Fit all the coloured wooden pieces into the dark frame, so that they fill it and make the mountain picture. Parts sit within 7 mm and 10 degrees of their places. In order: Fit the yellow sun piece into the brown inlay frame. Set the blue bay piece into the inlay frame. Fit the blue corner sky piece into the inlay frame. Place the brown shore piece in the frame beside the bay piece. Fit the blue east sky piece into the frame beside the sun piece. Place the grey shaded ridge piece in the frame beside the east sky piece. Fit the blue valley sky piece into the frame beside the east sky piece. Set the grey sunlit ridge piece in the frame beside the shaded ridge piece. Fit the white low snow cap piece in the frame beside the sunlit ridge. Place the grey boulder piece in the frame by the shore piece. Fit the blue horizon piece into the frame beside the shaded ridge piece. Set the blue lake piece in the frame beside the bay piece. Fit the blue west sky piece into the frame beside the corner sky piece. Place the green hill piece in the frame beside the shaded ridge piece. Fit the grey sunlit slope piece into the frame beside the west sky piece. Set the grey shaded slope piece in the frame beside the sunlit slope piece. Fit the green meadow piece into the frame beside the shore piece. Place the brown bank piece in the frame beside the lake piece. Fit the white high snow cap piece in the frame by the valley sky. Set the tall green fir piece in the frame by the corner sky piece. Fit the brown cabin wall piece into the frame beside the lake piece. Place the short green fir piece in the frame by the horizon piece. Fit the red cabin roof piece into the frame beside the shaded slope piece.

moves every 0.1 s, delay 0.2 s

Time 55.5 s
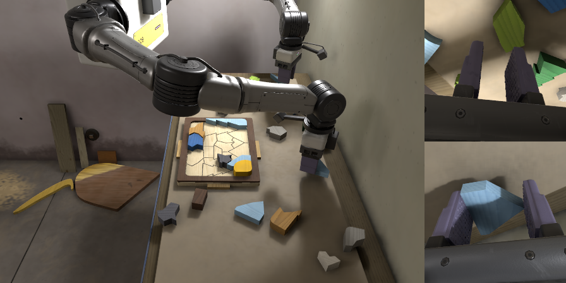C538 R563654424500600500542500591055e485591409 L562646518500600500448500415027e552590598

R476487509500471500500
R469493511500462501500e479492484
R465496513500456501500e478494484
R464498513500453501500e476496484
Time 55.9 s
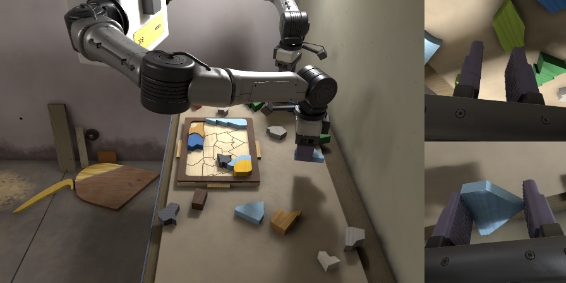C538 R556647426501600500511500599055e480587405 L562646518500600500448500415027e552590598

R463500513500453501500e475496485
R463501513500453500500
R463500514501453500500
R464500514500454501500
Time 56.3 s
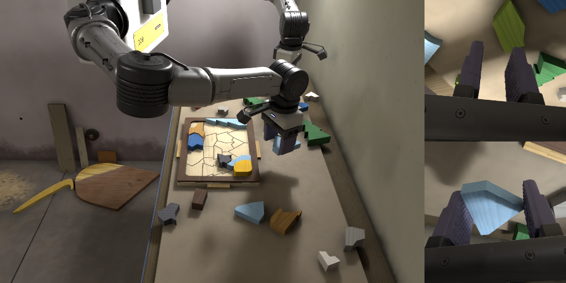C538 R539646433501600499439501580055e467585397 L562646518499600500448500415027e552591598

R465502513500454501500
R468504512500458501500
R472505510500464500500e484500493
R481508507500476500500e489500495
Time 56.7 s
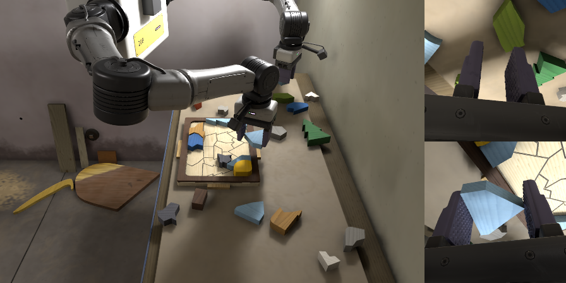C538 R526647438501600500406501533055e460585393 L562646518500600500448500415027e552591598

R489510504500486500500
R496511502500494501500
R499510501
R501508500
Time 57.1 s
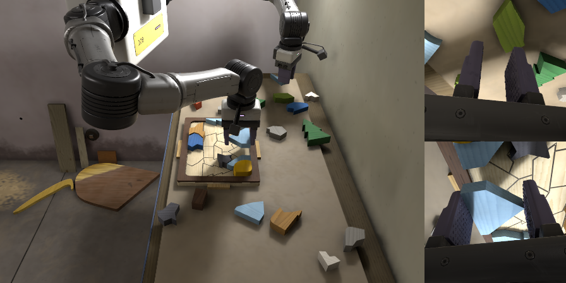C538 R519650440501600500400501502055e456586391 L562646518500600500448500415027e552591598

R500505499
hold
R500501500
hold
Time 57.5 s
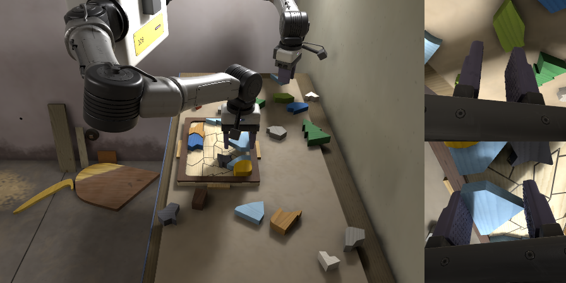C538 R519653440500600500400500502055e456587392 L562646518500600500448500415027e552591598

hold
hold
R500500500501500500500
R500501500
R500505500
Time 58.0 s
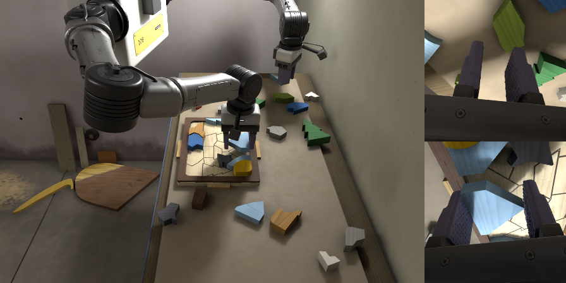C538 R519653440500600500400500502055e456588392 L562646518500600500448500415027e552591598

R500508500
R500510500
R501509500
R501507498
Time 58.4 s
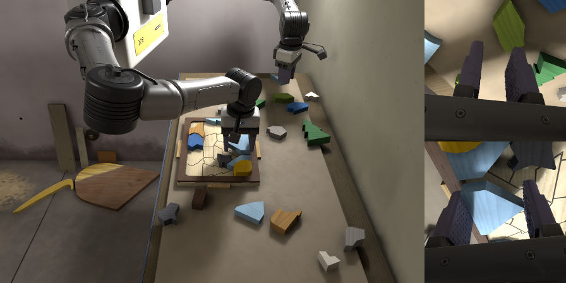C538 R519656440500600500400500502055e456589392 L562646518500600500448500415027e552591598

R502504497500500500510
R502501497500500500505
R501500499
hold
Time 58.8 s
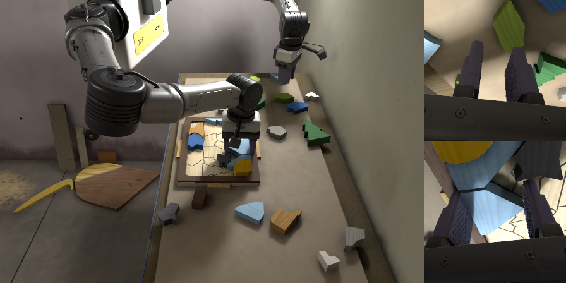C538 R519658439500600500400500502055e457590392 L562646518500600500448500415027e552591598

hold
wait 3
R500496500
R500492500
R500486500
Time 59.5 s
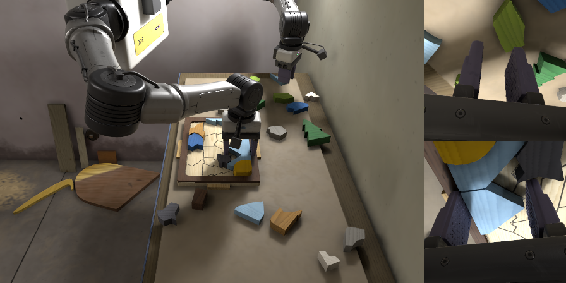C538 R519658439500600500400500502060e457590392 L562646518500600500448500415027e552591598

R500482501500499500476
R499482505500497500500
R498484510500493500500
R494488523500485500500e508491503
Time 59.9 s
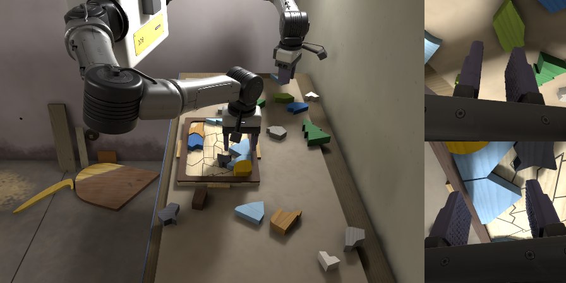C538 R519653440500600500400500501060e456588391 L562646518500600500448500415027e552591598

R491492536500476500500e518492508
R489497547500469500500
R488502553500465500500
R487505555500463500500
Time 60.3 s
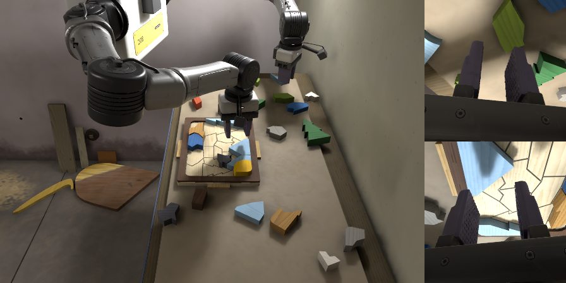C538 R517647448500600500402500480036e459585393 L562646518500600500448500415027e552590598

R486505555500462501500e539501524
R486505555500462501500e541501528
R487505554500463500500e541501531
R488504550501467500500e538500533
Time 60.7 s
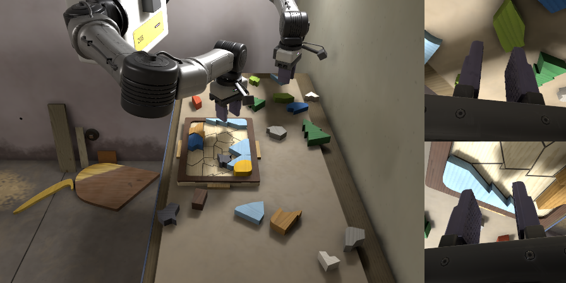C538 R512649471500600500425500434036e474585401 L562646518500600500448500415027e552590598

R490504543501472500500e532502530
R493503529500481500500
R496501516500489500500
R498500506
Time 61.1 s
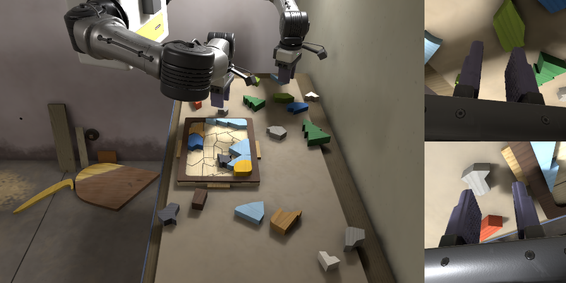C538 R507651492500600500465500406036e490586414 L562646518500600500448500415027e552590598

hold
R500500500500500500500
hold
hold
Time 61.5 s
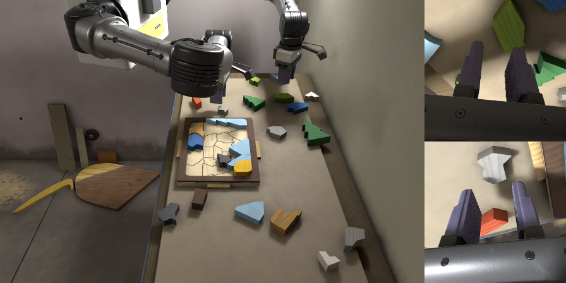C538 R506651496500600500475500403036e493586418 L562646518500600500448500415027e552590598

R500504499500498500500
R500508499500496500500
R500511500500495500500
R500511500500495500500
R500512500
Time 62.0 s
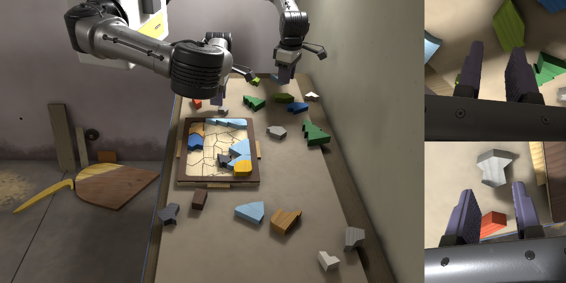C538 R506653496500600500478500402036e493587418 L562646518500600500448500415027e552590598

R500512500
R500509500
R500506500
hold
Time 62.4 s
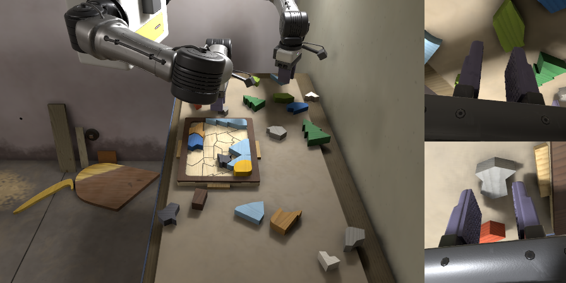C538 R506658496500600500482500402036e494590418 L562646518500600500448500415027e552590598

hold
R500500500500499500483
hold
hold
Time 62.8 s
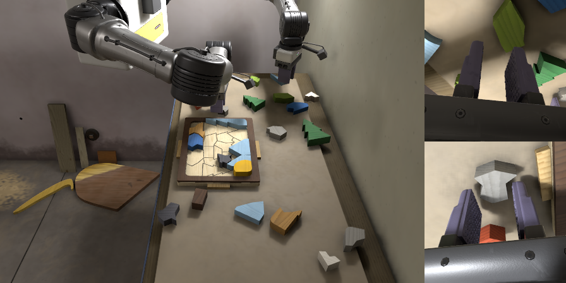C538 R506659496500600500482500402036e494592418 L562646518500600500448500415027e552590598

hold
hold
hold
hold
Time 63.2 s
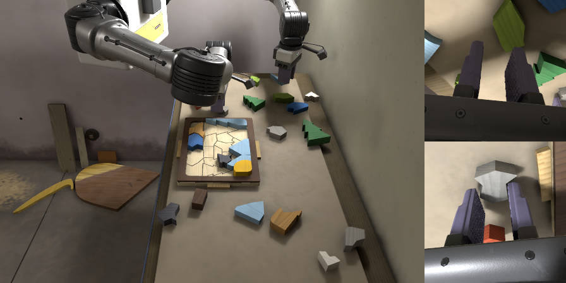C538 R506659496500600500483500402026e494592418 L562646518500600500448500415027e552590598

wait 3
R500496500
R500491500
R500484500
R500478499500501500500
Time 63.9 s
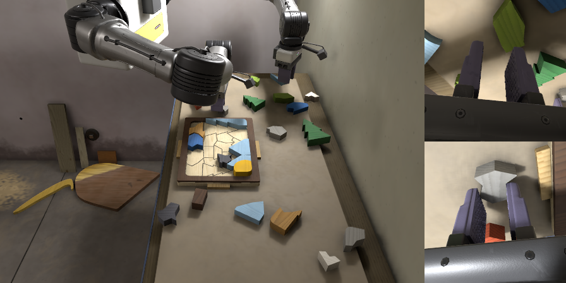C538 R506658496500600500483500402025e494591418 L562646518500600500448500415027e552590598

R501476495500504501500
R502477487500509501500
R503482472500520500500
R504487457500532500500e464489466
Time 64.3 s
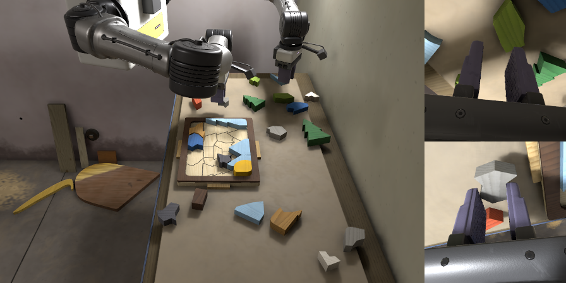C538 R506649495499600500479500402025e492586417 L562646518500600500448500415027e552590598

R505492444500542500500
R506495437500547500500
R506500434499549500500
R506501435499549500500
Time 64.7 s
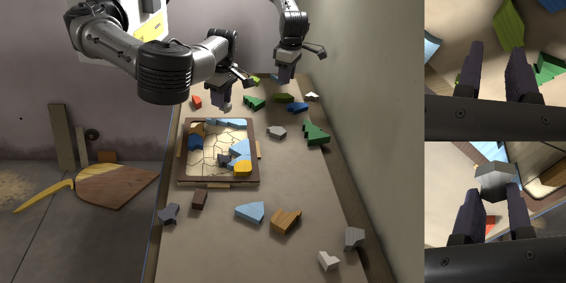C538 R508644475500600501435500424025e479582404 L562646518500600500448500415027e552590598

R506503441499544500500e456502480
R505505449499538500500e464501485
R504507465499526500500
R502509481500515500500
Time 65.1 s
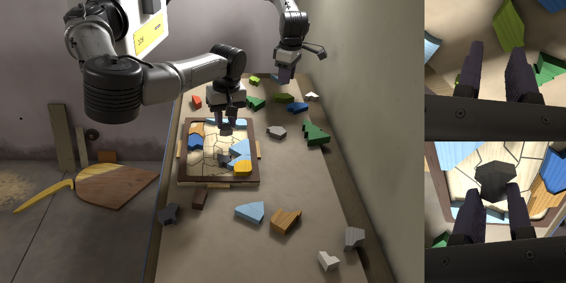C538 R510645450500600500402500481025e457583392 L562646518500600500448500415027e552590598

R501512493500506500500
R500511498
R500508500
R501504500
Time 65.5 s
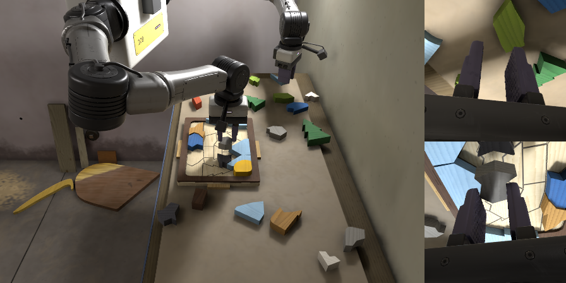C538 R511649442499600500400499502025e451585390 L562646518500600500448500415027e552590598

hold
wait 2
R500501501
R500502501
R500504500
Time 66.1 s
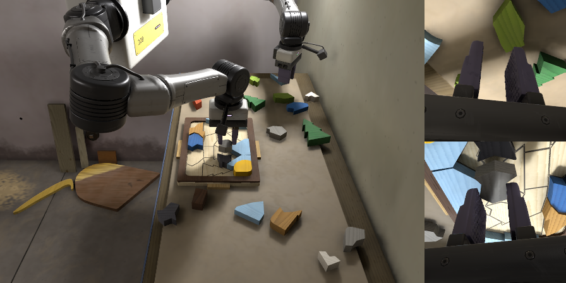C538 R511650442499600500400499501025e451586390 L562646518500600500448500415027e552590598

R500505500
R500508500
R500509500
R499509500
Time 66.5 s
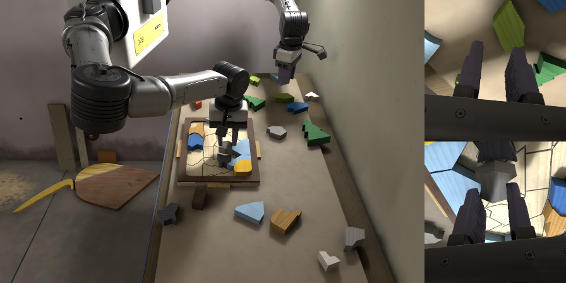C538 R511652442500600500400500501025e451587390 L562646518500600500448500415027e552590598

R500507500
R501505499500500499500
hold
R501501499
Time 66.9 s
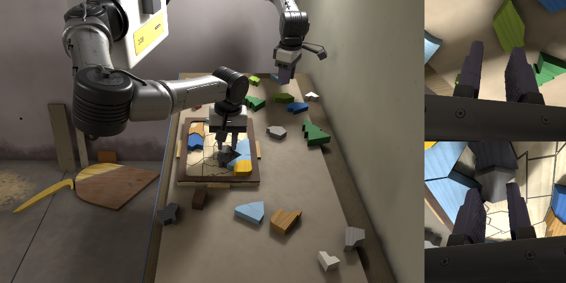C538 R511655442499600500400499501025e452589390 L562646518500600500448500415027e552590598

hold
hold
hold
R500500500500500500510
R500500500500500500505
